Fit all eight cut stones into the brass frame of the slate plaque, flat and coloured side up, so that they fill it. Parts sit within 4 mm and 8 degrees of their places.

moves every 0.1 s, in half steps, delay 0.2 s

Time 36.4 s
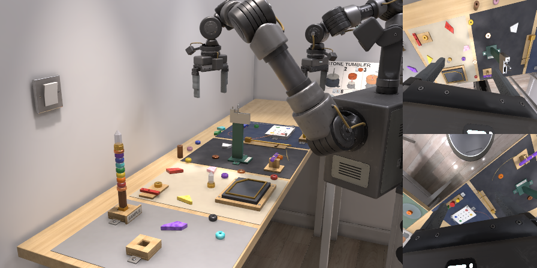C517 R607575629500600500424500435110e675495634 L508567585500600500576500565110e535504527

hold
R500496500 L500496500
R500490500e500490500 L500490500e500490500
R500480500e500478500 L500480500e499480499
R501468499e499466501 L500468500e499468499
R501458499e500458500 L501458499e500458500
R500450500e501454499 L501450499e503452503
R500442500e503450494 L500440500e509448505
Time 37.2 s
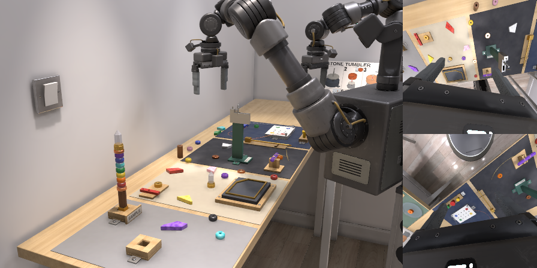C517 R607571629500600500424500435110e675491634 L508564585500600500576500565110e535501527

R500446500e501452496 L500446500e506450506
R500452500e501454499 L500452500e501452501
R500456500e499454501 L500456500e499454499
R500454500e500454500 L500454500e500454500
R500452500e500454500 L500452500e501454501
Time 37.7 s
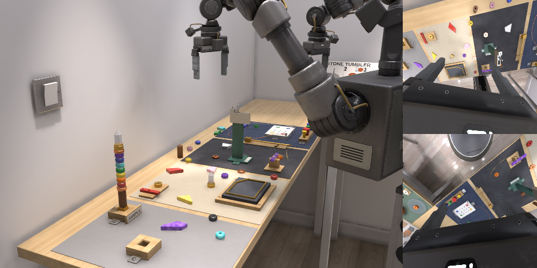C517 R607559629500600500424500435110e676480633 L508551584500600500576500565110e536489528

R501454501e500454500 L501454501e500454500
R500454500e500452500 L501452501e500454500
R500456500e499454501 L500456500e499454499
R500452500e500454500 L500452500e500454500
R500454500e501454501 L500456500e499456499
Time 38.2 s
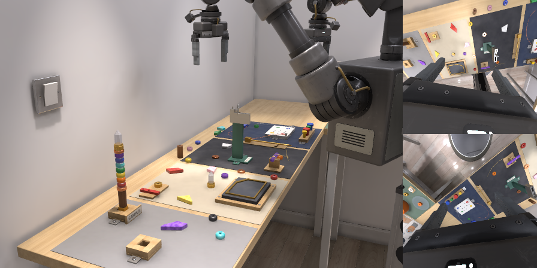C517 R607547629500600500424500435110e676468633 L508540585500600500576500565110e536478528

R500452500e500454500 L500452500e500454500
R501454499e500454500 L501454499e500454500
R500456500e500454500 L500454500e499454499
R500454500e500454500 L500454500e500454500
R500454500e500454500 L500454500e500454500
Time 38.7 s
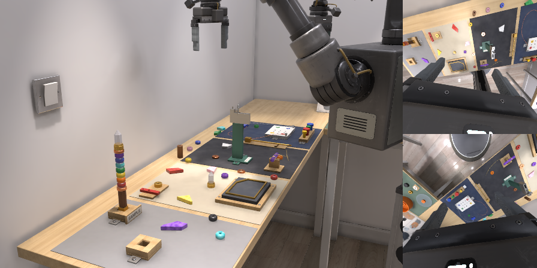C517 R607536629500600500424500435110e676457633 L508528585500600500576500565110e536466528

R500454500e500454500 L500454500e500454500
R500454500e500454500 L500454500e500454500
R500454500e500454500 L500454500e499454499
R501454499e500454500 L500454500e500454500
R501460499e500456503 L501458499e497456497
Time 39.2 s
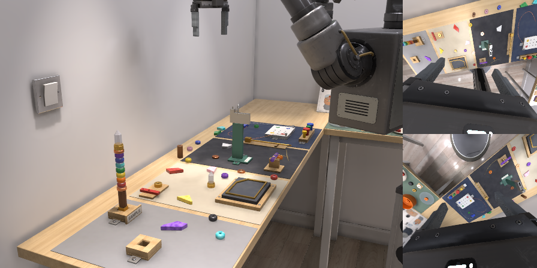C517 R607525629500600500424500435110e676446633 L508517585500600500576500565110e536455528

R500466500e497458506 L500466500e491460495
R500478500e496468507 L500478500e490470493
R500488500 L500490500
hold
hold
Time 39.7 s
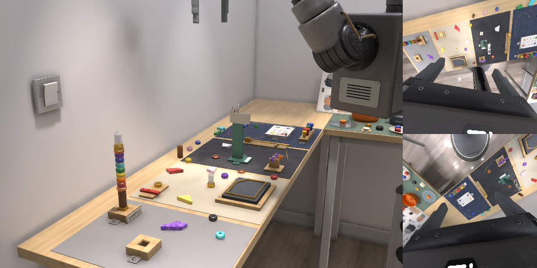C517 R607516629500600500424500435110e675436634 L508508585500600500576500565110e535445527

hold
hold
hold
L500498500 B500500501
B501500507
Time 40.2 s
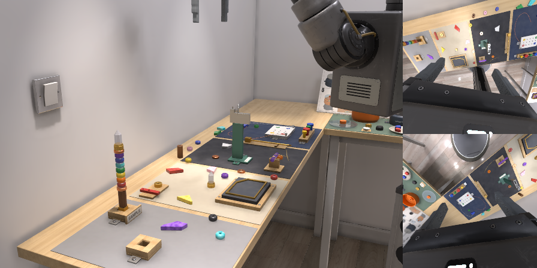C517 R607516629500600500424500435110e675435634 L508508585500600500576500565110e535445527

B502500516
B503500527
L497500497 B505500536
B506500545
B507500553
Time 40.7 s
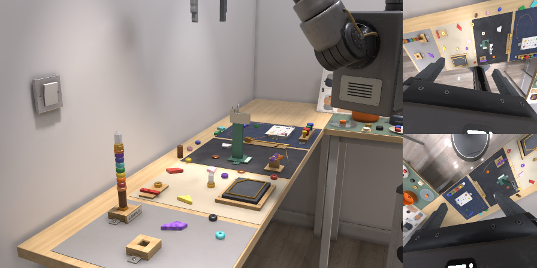C517 R603516628500600500426500432110e671435636 L507508580500600500573500568110e535445523

R497500500 L499500499 B508500562
L500500497 B509501568
B509501574
B510501578
B511501580
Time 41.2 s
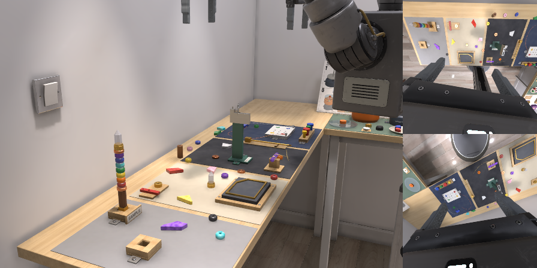C517 R584516620500600500441500419110e649435641 L499508553500600500559500581110e538445504

R500498497 B511501583
L501498499 B511501585
B511501586
B511501585
L501500499 B511501583
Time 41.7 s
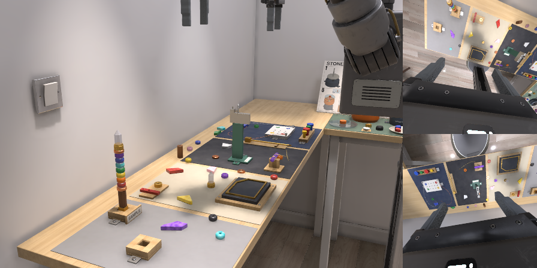C517 R560516601500600500467500406110e617435640 L498508513500600500533500594110e550445476

B510501579
B510501574
B509501569
B508501562
B507501555
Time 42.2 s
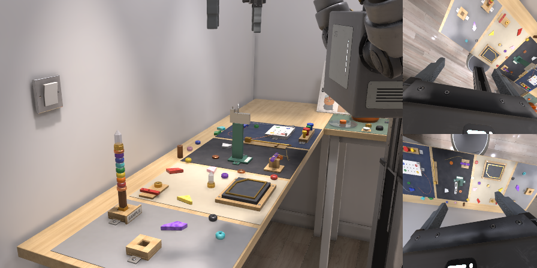C517 R543515576500600500496500400110e586435630 L509508473500600500504500600110e569445454

R503500503 B506501547
L500500503 B505501538
B504500529
L499498504 B502500520
L499498504 B501500510
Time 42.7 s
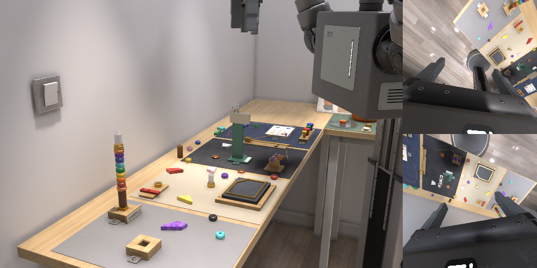C517 R536516558500600500515500401110e568435619 L522508450500600500485500599110e585445443

R502500504 L499498504
hold
hold
hold
hold
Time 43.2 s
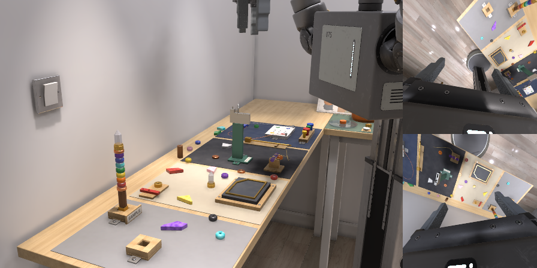C517 R535516555500600500518500402110e564435617 L525508447500600500481500598110e588445442

R500510508500514500500
R496524521500532500460
R490550546500562500460e447532544
R482572566500586500460
R471590580500602500460
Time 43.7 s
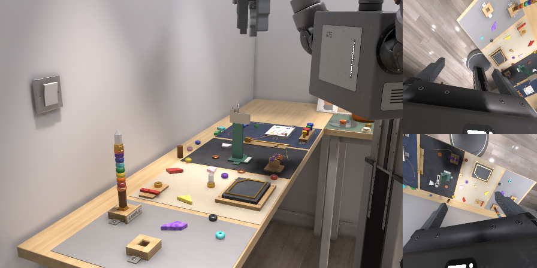C517 R535517556500600500509500400110e563436618 L525508447500600500481500598110e587445442

R463598586500608500472
R460602586500610500500e445554561
R460600583500608500500e451556558
R458600582500608500500e442574564
R457600583500608500500e441586568
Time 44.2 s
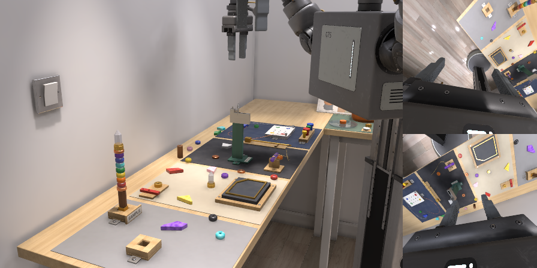C517 R528539574500600500434500425052e548448633 L524508447500600500481500598110e588445442

R457602583500608500500e442602572
R458602587501610501500e455600570
R464604587501610501500e464612576
R470600587501610501500e479604577
R478602590500610500500e495598575
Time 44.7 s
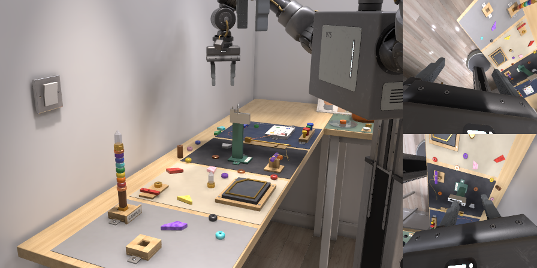C517 R518563595501600500400501506052e535469650 L524508447500600500481500598110e588445442

R485600591501608501500e508588573
R498602592501608501500e518598577
R511600593501608501500
R524600591500608500500
R533602587501608501500e550592575
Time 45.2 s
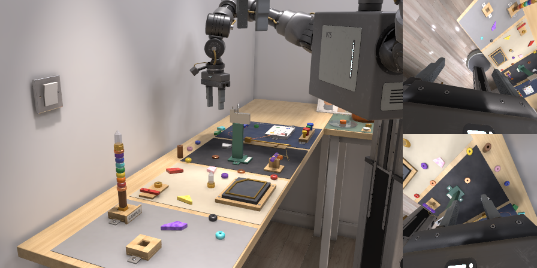C517 R514588617501600500444500583052e534494668 L525508447500600500481500598110e588445442

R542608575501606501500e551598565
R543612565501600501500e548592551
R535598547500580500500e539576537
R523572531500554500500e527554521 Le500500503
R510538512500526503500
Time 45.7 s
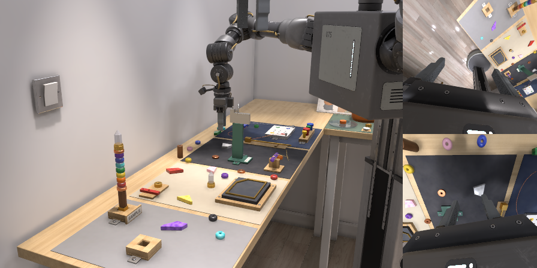C517 R522614636500600500530500595052e545517684 L525508447500600500481500598110e588445442

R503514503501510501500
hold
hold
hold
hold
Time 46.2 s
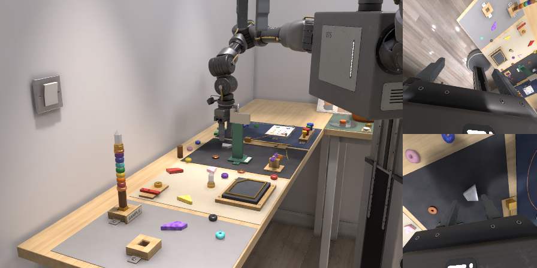C517 R525624640500600500553500585052e548524687 L525508447500600500481500598110e588445442

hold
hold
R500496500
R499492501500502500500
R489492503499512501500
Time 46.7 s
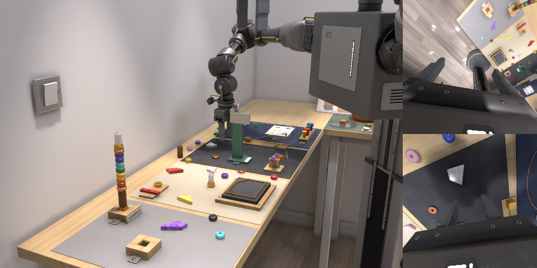C517 R525624640500600500553500585052e548524687 L525508447500600500481500598110e588445442

R478496506499522501500
R469502509500528500500
R469508509500526500500
R479508505500518500500
hold
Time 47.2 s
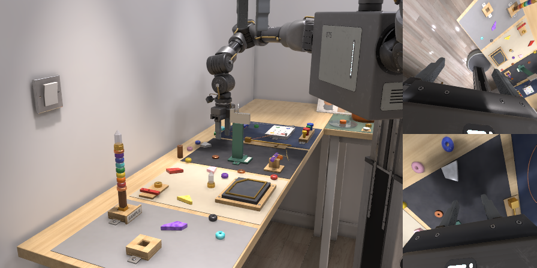C517 R521623641500600500562500578052e548523687 L525508447500600500481500598110e588445442

hold
hold
hold
R500492500
R496486502
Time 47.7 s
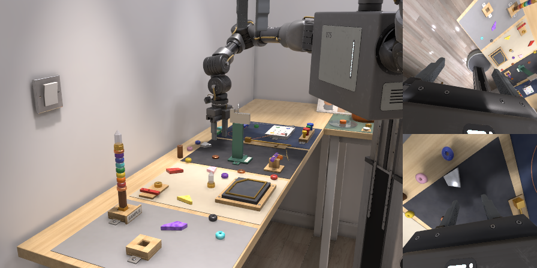C517 R518624642500600500568500573052e547524686 L525508447500600500481500598110e588445442

R476484505500508500500
R454492508500516500500
R428504512500524500500
R421516513500524500500
R444516510500518500500
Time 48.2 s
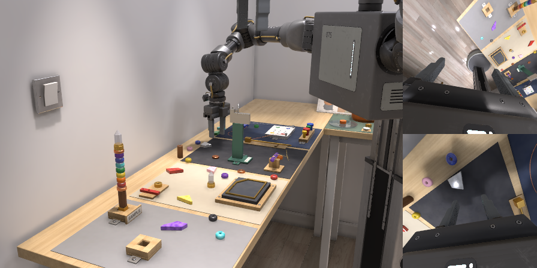C517 R514622643500600500572500570052e546523686 L525508447500600500481500598110e588445442

hold
hold
hold
hold
hold
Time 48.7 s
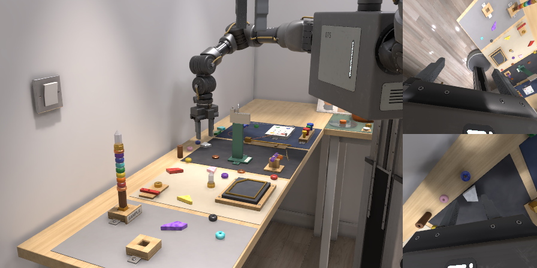C517 R504624645500600500580500560052e541524682 L524508447500600500481500598110e588445442

R497500500
hold
R499500499
hold
hold
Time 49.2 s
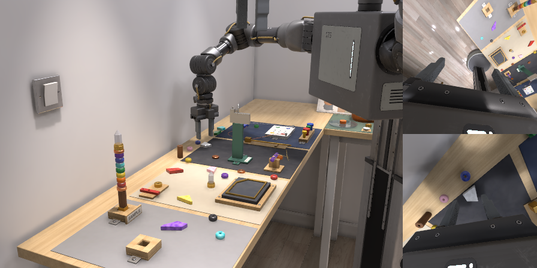C517 R503624645500600500580500561052e541524682 L524508447500600500481500598110e588445442

hold
R500512500
R500526500
R501536501500498500500e490508490
R500536500e490512490
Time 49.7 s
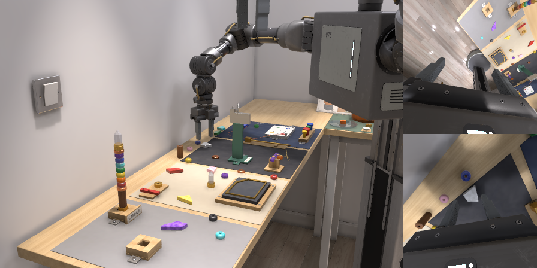C517 R503625645500600500580500561052e541524681 L525508447500600500481500598110e588445442

R501530501e491510492
R501520499e494510494
R500508500500500500500e497504497
R500502500
hold
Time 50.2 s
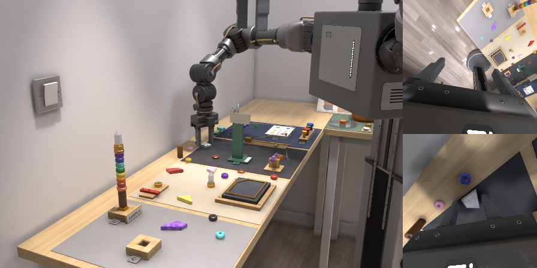C517 R503632645500600500579500561052e539527679 L525508447500600500481500598110e588445442

R500498500500500500480
hold
R500500500
hold
hold
hold
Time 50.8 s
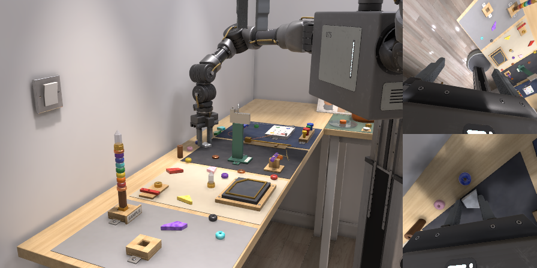C517 R503632645500600500579500561036e539527679 L525508447500600500481500598110e588445442

hold
R500500500500500500495
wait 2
R500488500
R500474497500498500500
R501448482500488500500
R500430459500474500500
R502432422500452500500
R504448391500434500500
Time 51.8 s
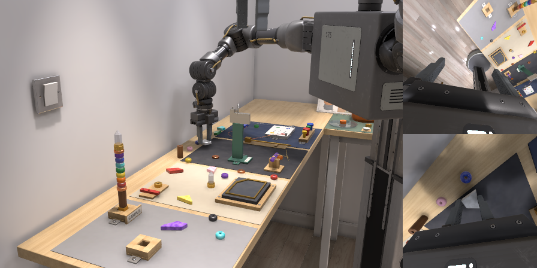C517 R503628644500600500577500563036e539525680 L525508447500600500481500598110e588445442

R509472368501424499500e429482421
R513488358500422500500e423484404
R522498352500422500500
R529500354499422499500
R534500356499422499500
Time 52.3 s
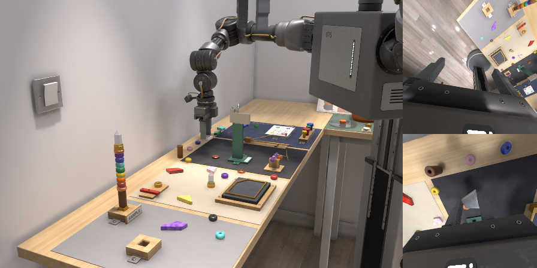C517 R505617615500600500529500596036e523519661 L524508447500600500481500598110e588445442

R536500358500422500500
R539500358500420500500e450496361
R540500359500422500500
R542500357499422499500
R543500356499422499500
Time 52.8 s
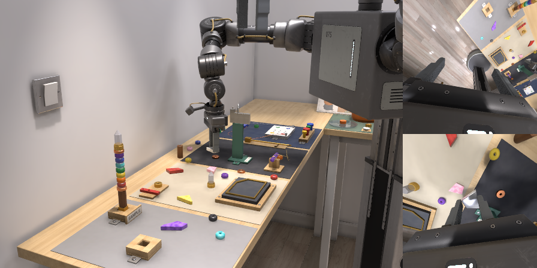C517 R512617583500600501470499595036e511519636 L525508447500600500481500598110e588444442

R542498360500424500500
R540500362499428501500e506496354
R538510367499442501500
R531518380500460500500
R522524410499480499500
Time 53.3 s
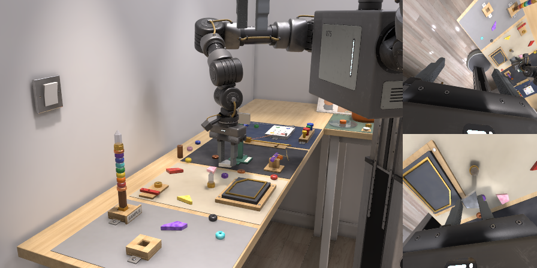C517 R522617549500600501419500558036e508520600 L525508447500600500481500598110e588444441

R513526443
R505520474
R501508493
hold
hold
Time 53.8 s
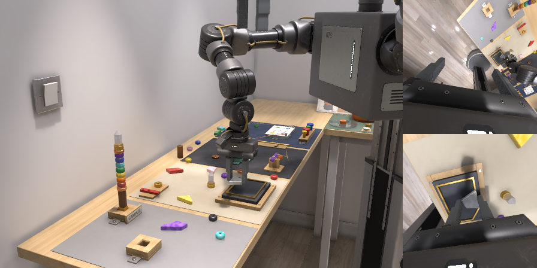C517 R527623529500600500409500542036e512524580 L525508447500600500481500598110e588445442

hold
R500500500
hold
R503500500
R506502500
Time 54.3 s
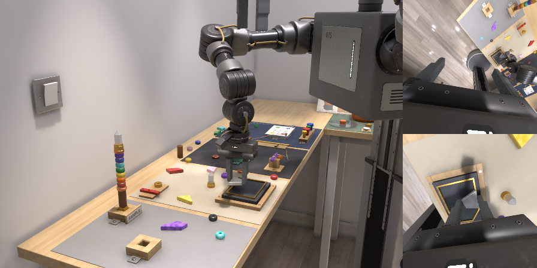C517 R527623529500600500409500542036e512524580 L525508447500600500481500598110e588445442

R507506501
R506510500
R503514500
R500518500
R500516500
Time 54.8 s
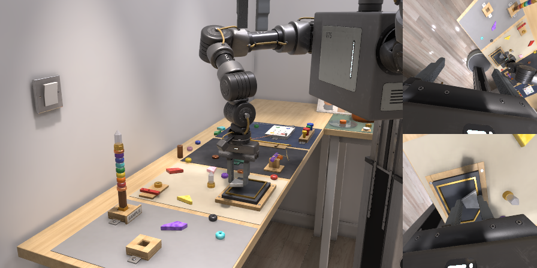C517 R528624529500600500409500542036e512525580 L525508447500600500481500598110e588445442

R500510500
R500504500
R500502500500500500510
R500500500500500500505
hold
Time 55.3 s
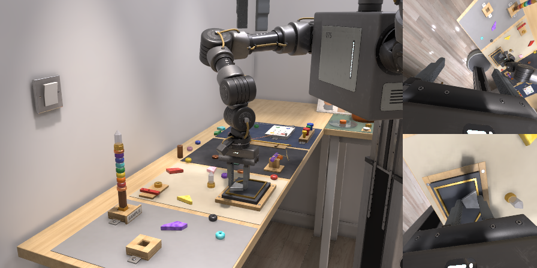C517 R528627529500600500409500542036e512528580 L525508447500600500481500598110e588445442

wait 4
R501500501
hold
R501500501
hold
hold
R500488500
R500474503
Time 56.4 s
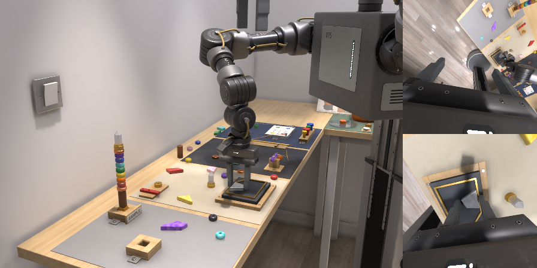C517 R528627529500600500409500542041e512528580 L525508447500600500481500598110e588445442

R495456514500498500500
R491450533500496500506
R483460561500494500500
R477478588500492500500
R473492612500490500500e483478602
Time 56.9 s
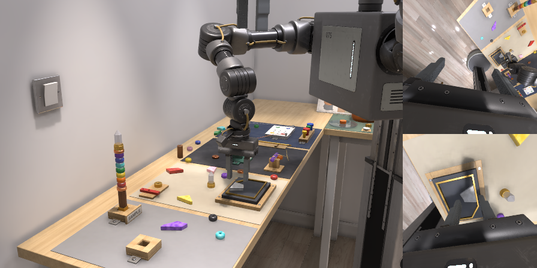C517 R527620532500600500409500541041e511522583 L525508447500600500481500598110e588445442

R471498624500490500500
R466500625500490500500
R461502623501490499500
R450514607501490499500
R444528591500492500500
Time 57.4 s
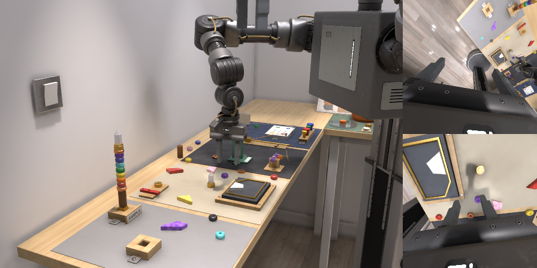C517 R521617558500600500406500534047e508517609 L525508447500600500481500598110e588445442

R452534562500494500500
R464530538501496501500
R482520516501496501500
R493508504
hold
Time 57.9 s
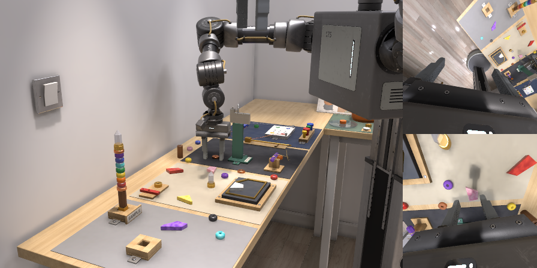C517 R510623577500600500404500528047e509520628 L524508447500600500481500598110e588445442

hold
hold
R500514500
R499528499
R499538499
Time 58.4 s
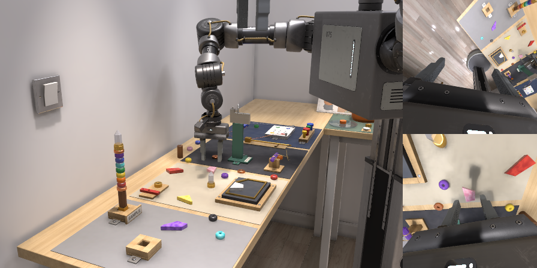C517 R509624578500600500404500527047e509521629 L525508447500600500481500598110e588445442

R497538500e498520490
R499530501e500518494
R500518500e500512497
R501508501e500504500
Re500502500
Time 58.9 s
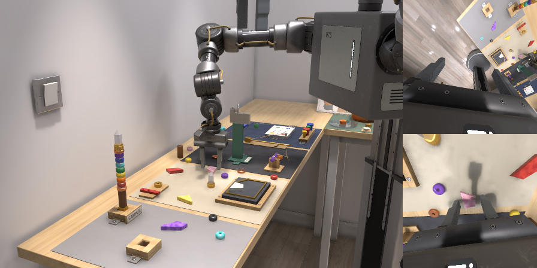C517 R508632578500600500404500527047e509526627 L525508447500600500481500598110e588445442

hold
R501498499500498500480
hold
hold
R500500500
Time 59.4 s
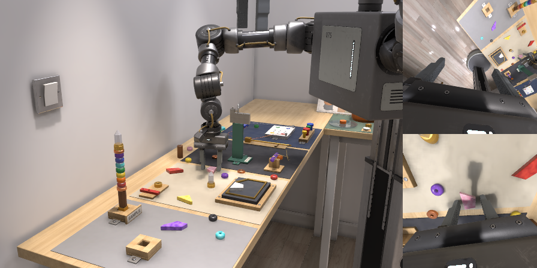C517 R509633578500600500404500527047e509527627 L525508447500600500481500598110e588445442

R500500500500500500494
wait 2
R500488500
R503472497
R511448488500502500500
R525432474500504500500
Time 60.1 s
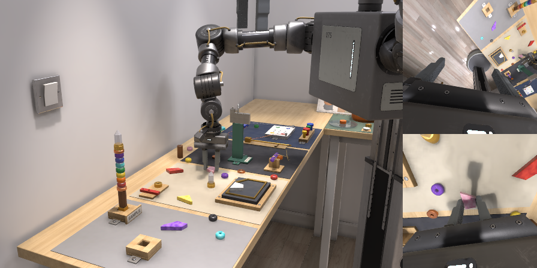C517 R509632578500600500404500526030e509526627 L525508447500600500481500598110e588445442

R545432449500508500500
R563446428501510499500
R578470412501510499500
R584488406501510499500e496498386
R589500403500510500500e501506377
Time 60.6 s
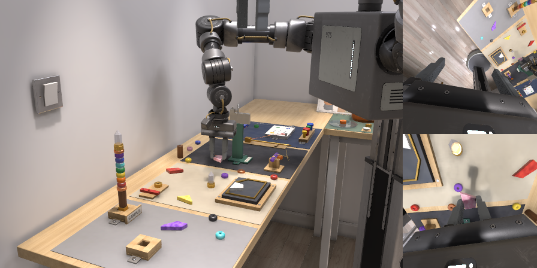C517 R516618569500600500405500531030e508518620 L525508447500600500481500598110e588445442

R588502404500510500500
R584512409500510500500
R576522417499510499500
R554528441499508499500
R536528462499506499500
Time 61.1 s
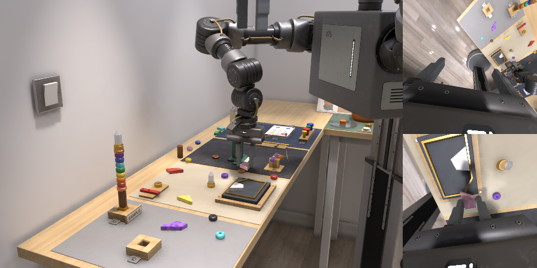C517 R537618546500600501408500539030e509520591 L525508447500600500481500598110e588445441

R515518484
R507508496
hold
hold
hold
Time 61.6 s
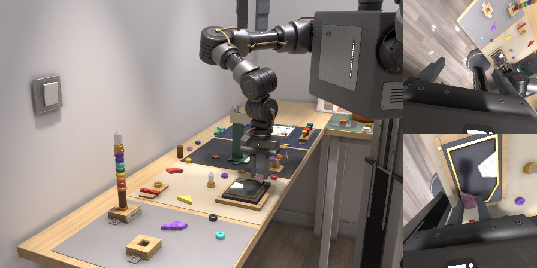C517 R545623537501600500410500543030e512526580 L525508447500600500481500598110e588445442

R499504499
R499510499
R500516500
R499518501
R500516500
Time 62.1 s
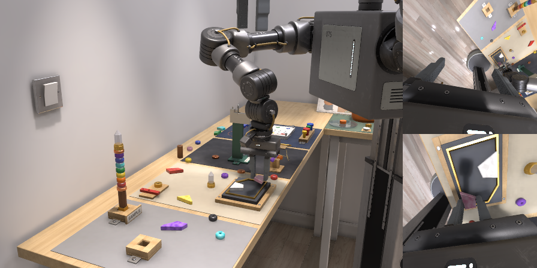C517 R545624537501600500410501543030e512527580 L525508447500600500481500598110e588445441

R500512500
hold
R500502500500500500510
R500500500500500500505
hold
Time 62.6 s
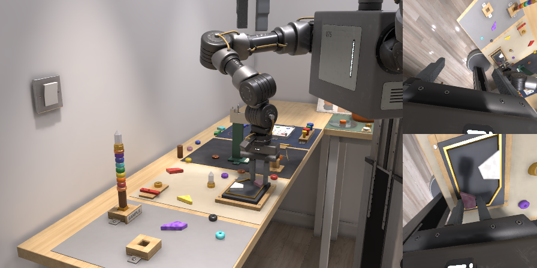C517 R545627537501600500410500543030e512529580 L525508447500600500481500598110e588445441

hold
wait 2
R501488501
R497476503500502500500
R486458512501508501500
R472450526501516501527
